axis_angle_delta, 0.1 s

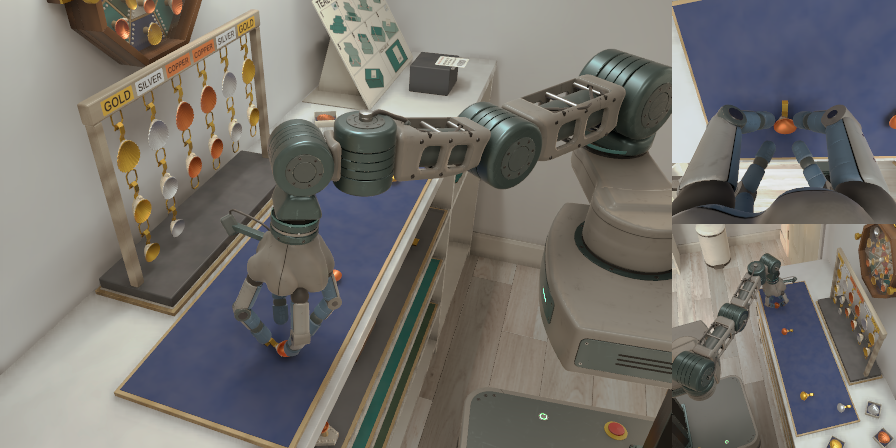R 515 227 53, 11 7 -99, -84 -53 -13, 41, tips 0 -30 157, 30 0 157, 0 30 157, -30 0 157. Base. Camera 287 772 631, 22 -79 -57, -97 -26 -2

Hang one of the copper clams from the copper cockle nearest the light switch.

position: -0.2 0.0 -1.1; rotation: -0.48 -0.04 -0.88 1.2; gripper: 3.1; thumb: 0.0 0.5 0.0; index: -0.4 0.0 0.0; middle: 0.0 -0.5 0.0; ring: 0.5 0.0 0.0
base: 0.0 0.0 0.0
